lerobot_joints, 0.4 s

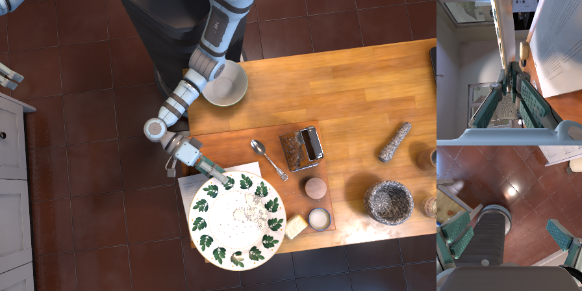R joints 70 0 46 0 -115 0, 553 -212 1126, 0 0 -100, 0 -100 0, 120. L joints 23 2 70 97 92 -7, 414 455 1062, -4 99 -10, -5 -10 -99, 5. Torso joints 488. Camera 441 465 2083, -9 -7 -99, -61 79 0
{"right_j1.pos": 69.6, "right_j2.pos": 0.0, "right_j3.pos": 45.7, "right_j4.pos": 0.0, "right_j5.pos": -115.3, "right_j6.pos": -0.1, "right_grip.pos": 100, "left_j1.pos": 23.4, "left_j2.pos": 1.9, "left_j3.pos": 70.1, "left_j4.pos": 97.1, "left_j5.pos": 91.9, "left_j6.pos": -6.6, "left_grip.pos": 4, "t1.pos": 487.7}

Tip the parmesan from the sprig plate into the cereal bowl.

{"right_j1.pos": 69.3, "right_j2.pos": 0.1, "right_j3.pos": 46.5, "right_j4.pos": 0.0, "right_j5.pos": -115.8, "right_j6.pos": -0.2, "right_grip.pos": 100, "left_j1.pos": 22.5, "left_j2.pos": 8.4, "left_j3.pos": 68.6, "left_j4.pos": 97.1, "left_j5.pos": 72.9, "left_j6.pos": -1.3, "left_grip.pos": 0, "t1.pos": 487.8}
